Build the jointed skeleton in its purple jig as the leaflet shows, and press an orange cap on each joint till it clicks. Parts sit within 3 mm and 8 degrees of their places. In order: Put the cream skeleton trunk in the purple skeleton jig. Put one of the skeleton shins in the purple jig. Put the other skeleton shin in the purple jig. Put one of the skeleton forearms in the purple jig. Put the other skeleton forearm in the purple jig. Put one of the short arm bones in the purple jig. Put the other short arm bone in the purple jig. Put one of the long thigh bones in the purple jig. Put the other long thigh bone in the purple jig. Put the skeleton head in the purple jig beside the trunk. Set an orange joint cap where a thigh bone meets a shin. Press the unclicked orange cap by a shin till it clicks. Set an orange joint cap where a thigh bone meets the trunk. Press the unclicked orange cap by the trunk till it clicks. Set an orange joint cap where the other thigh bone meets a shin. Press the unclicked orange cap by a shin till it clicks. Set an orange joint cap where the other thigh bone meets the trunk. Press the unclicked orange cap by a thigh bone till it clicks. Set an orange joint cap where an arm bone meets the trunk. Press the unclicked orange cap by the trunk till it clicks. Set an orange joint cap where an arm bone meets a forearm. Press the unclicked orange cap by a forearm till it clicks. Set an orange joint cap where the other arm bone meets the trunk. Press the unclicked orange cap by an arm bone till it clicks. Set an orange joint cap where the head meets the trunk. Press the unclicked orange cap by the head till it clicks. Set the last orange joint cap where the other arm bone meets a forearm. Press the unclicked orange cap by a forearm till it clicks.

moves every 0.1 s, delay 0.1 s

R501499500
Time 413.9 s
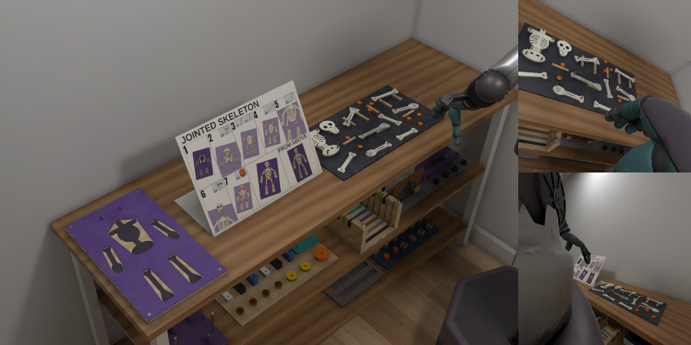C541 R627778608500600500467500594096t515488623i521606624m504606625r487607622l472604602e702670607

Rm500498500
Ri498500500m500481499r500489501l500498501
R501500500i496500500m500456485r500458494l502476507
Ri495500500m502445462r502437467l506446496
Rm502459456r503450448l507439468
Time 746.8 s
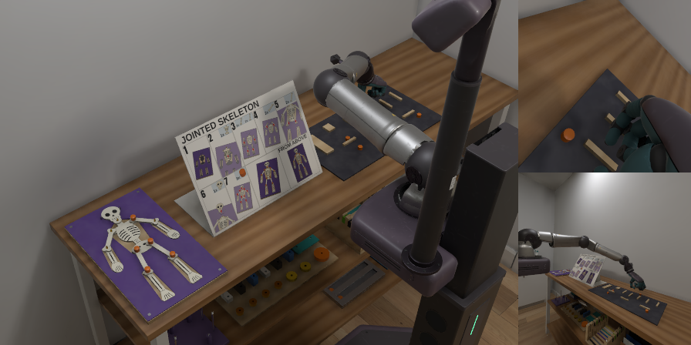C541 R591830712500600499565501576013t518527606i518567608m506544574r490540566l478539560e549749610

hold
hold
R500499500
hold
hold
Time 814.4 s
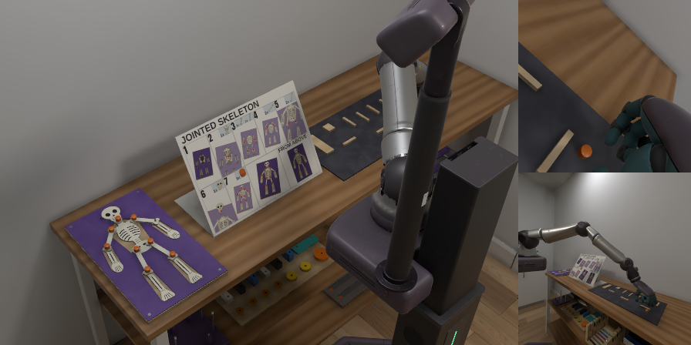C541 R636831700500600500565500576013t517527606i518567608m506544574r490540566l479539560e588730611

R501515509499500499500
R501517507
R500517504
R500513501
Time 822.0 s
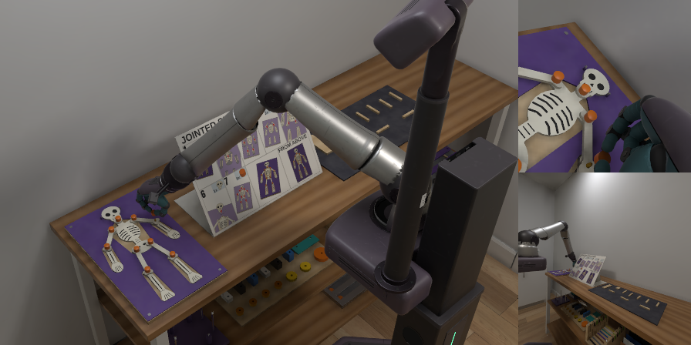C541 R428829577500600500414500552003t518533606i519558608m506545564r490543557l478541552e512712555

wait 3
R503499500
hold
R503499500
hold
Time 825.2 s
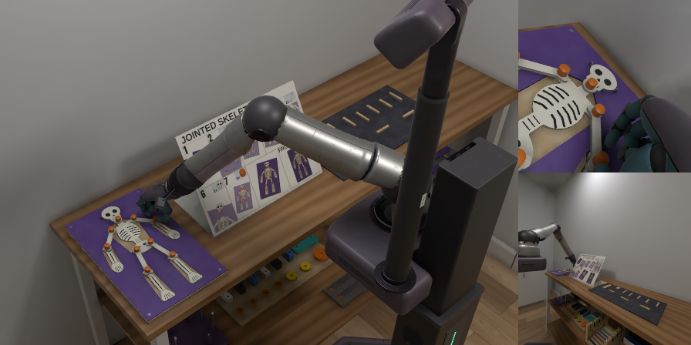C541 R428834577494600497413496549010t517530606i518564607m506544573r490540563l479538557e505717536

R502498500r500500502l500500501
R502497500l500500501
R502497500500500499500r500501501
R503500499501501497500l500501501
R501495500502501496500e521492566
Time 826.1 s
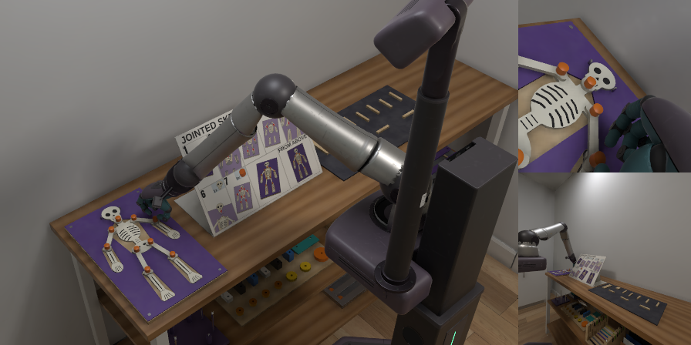C541 R428833577499600499413499550009t517530606i518565607m506543574r490541566l478539559e511714555

hold
hold
hold
Rt500505500i500495500
R501500500500499499500
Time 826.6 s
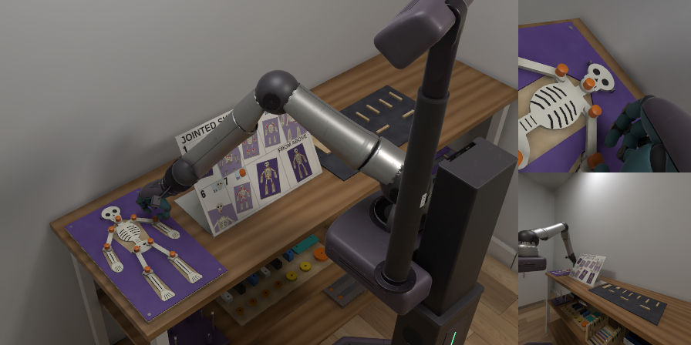C541 R428832577500600500413500550009t517530606i518565607m506543574r490541566l478539559e512714556

hold
Ri500495500
R502500500
R502500500t500497500i501495500
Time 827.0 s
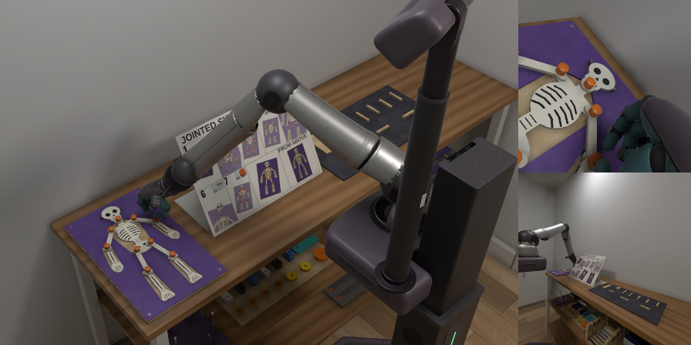C541 R428832577501600500413501549002t517535606i518559608m506543574r490541566l478539559e512714558

R502501500t500496500i501495500
Ri501495500
R501501500t500502500i500499499
R501502500t501510496i501494495m500500498r500500498l501500499
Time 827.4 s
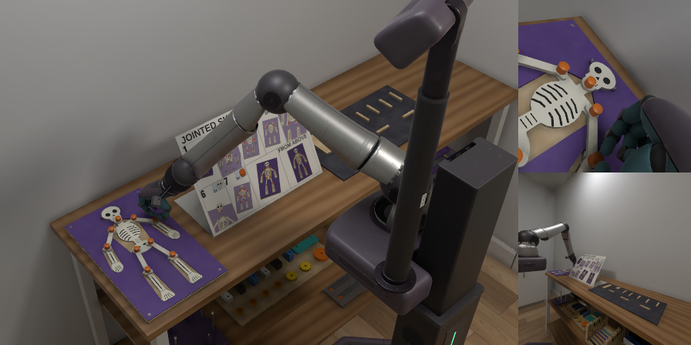C541 R429833577501600500413501549002t517532606i519553608m506543574r490541566l478539559e512715558

R501504500t500504500i500498500m500501500r500499500l501500500
R502506499t500503501m500500501r500500501
R502509499t500502502r500500501l500500501
R503512499t500504501
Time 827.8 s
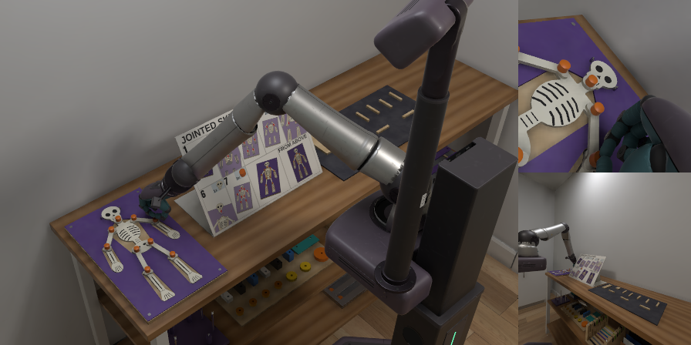C541 R428834577501600500413501549000t518537606i519551607m507544574r490540566l479539559e511716558

R503516499t500504501
R504519499
R504520500
R504520500
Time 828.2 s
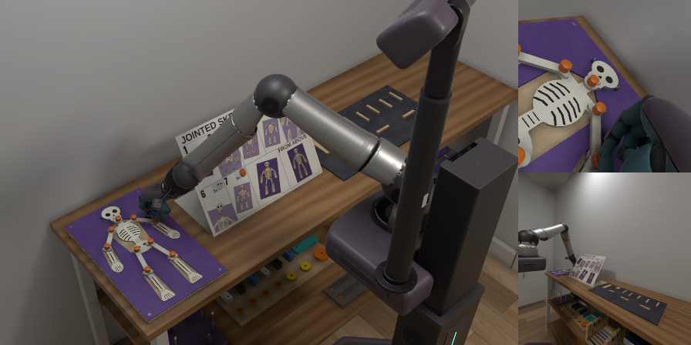C541 R428835577499600500413499549000t517540605i520551606m507543574r490540566l479539560e510716556

R504517500
R503513500t501497502i500501502
R503507500t502505498i501495498m500500498r500500498l500500499
R503501500t502513493i502489494m500500497r500500497l500500497
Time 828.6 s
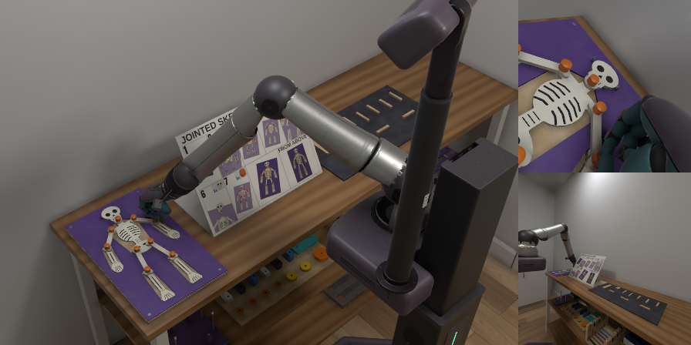C541 R428835577499600500413499549000t517540604i520551605m507543575r490540566l479539560e510717556

R503495499t503518490i503485491m500500497l501500497
R502490499m500500497r500500497
R502487500i503484489m500500497r500500497l501501497
R502486500t504519488i504483488m500500497r500500497
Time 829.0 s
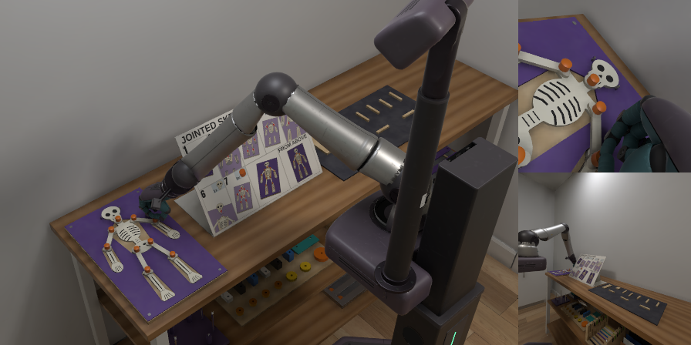C541 R428834577501600500413501549000t517541605i520551606m507543571r490540563l479539557e511716558

Rm500500497r500500497l500500498
Rt504519487i504483487m500500497r500500497l500500498
R501498500t504520486i504482486m500500497l500500498
Rm500500497r500501498l500501498
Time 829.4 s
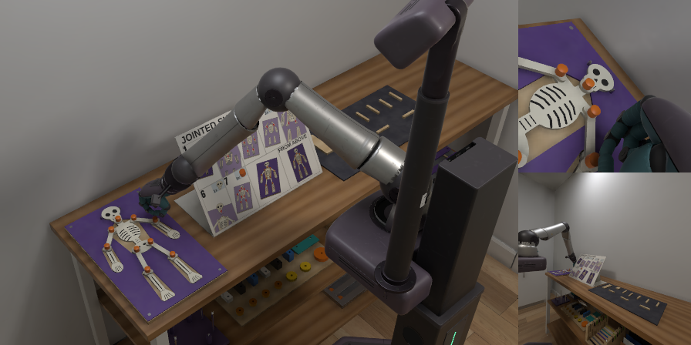C541 R429831577501600500413501549000t517541606i519550607m507543567r490540559l479540554e513714559

Rm500500497
Rt504518488i504483488r500500498l500500499
R502495500t503512491i503490491m499500500r499500500
R502489499t500497499i500507499m500500505r500499502l500499502
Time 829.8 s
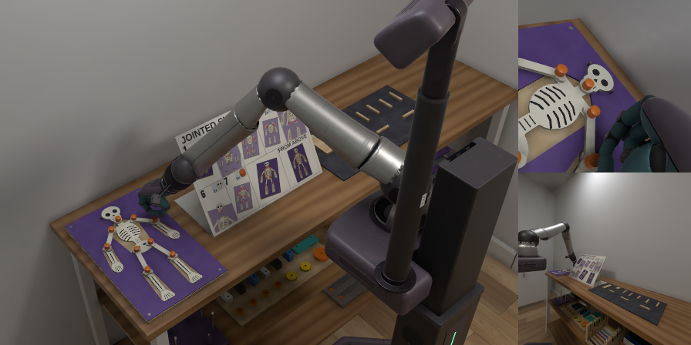C541 R428831577501600500413501549000t517541606i520550607m507543564r491541557l479541552e513714559

R504478497t498480501i498520500r500500505l500499504
R508469493t497477502i497524502m500500509r500500505l500499504
R515461484t498481502i497521502r500500504
R522456475t500490500l500500502
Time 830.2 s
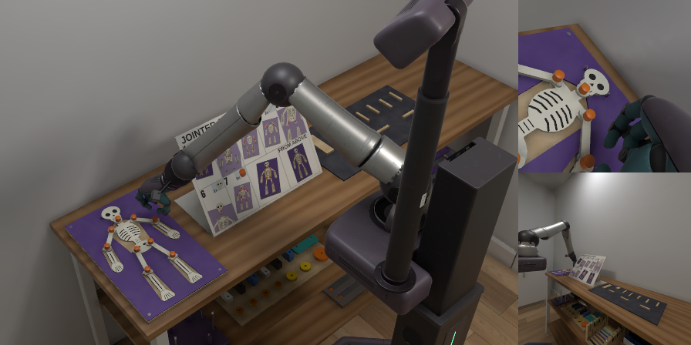C541 R429826577501600500413500549015t515525607i518567607m507543570r490540561l478539555e515710560

R528456468i499504500r500500502e525457477
R531459465t501498499r500500502l501500502e526458474
R530465467500500500500r500500502e525463476
R527471471r500500502l501500502
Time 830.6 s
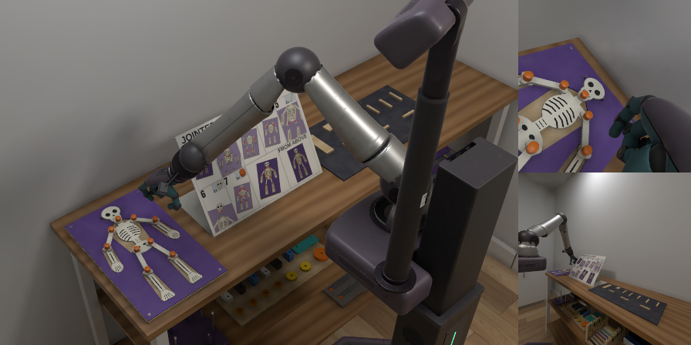C541 R437812568500600500413500549030t516516607i516578608m506543574r490540564l478539557e523697554

R522478478t500501500i500499500
R516484484
R510490490l500500501
hold
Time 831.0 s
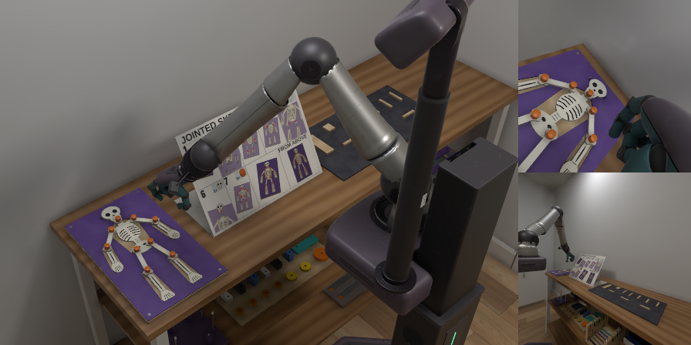C541 R444804560500600500413500549029t516517607i516577608m506543574r490540566l479539559e530688548

hold
hold
hold
hold
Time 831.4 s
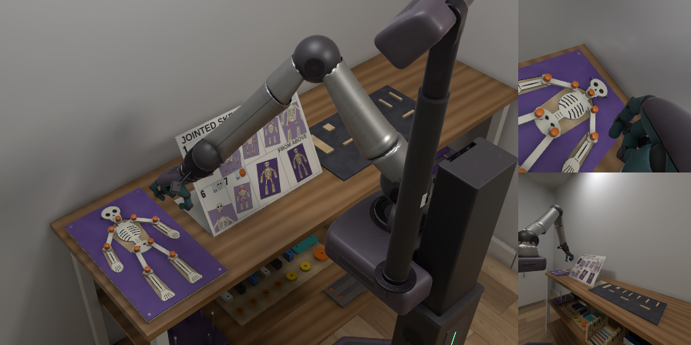C541 R445803558500600500413500549028t516517607i516577608m506543574r490540566l479539560e531687548

hold
hold
hold
hold
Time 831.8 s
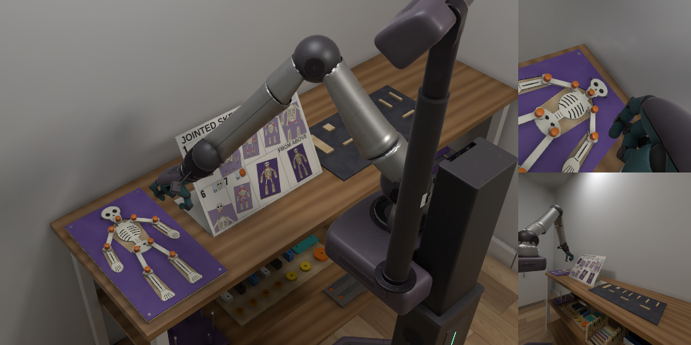C541 R445803558500600500413500549028t516517607i516577608m506543574r490540566l479539560e531687548

hold
hold
hold
hold
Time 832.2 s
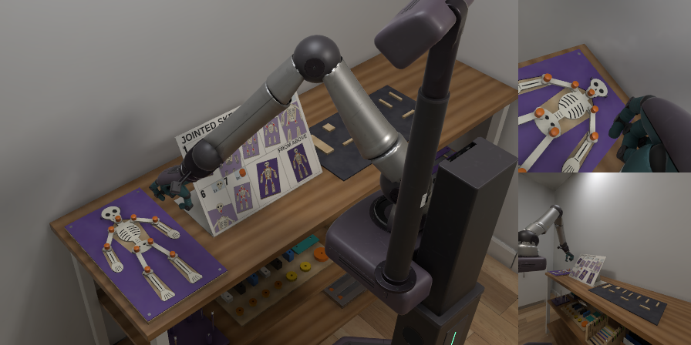C541 R445803558500600500413500549028t516517607i516577608m506543574r490540566l479539560e531687548

done
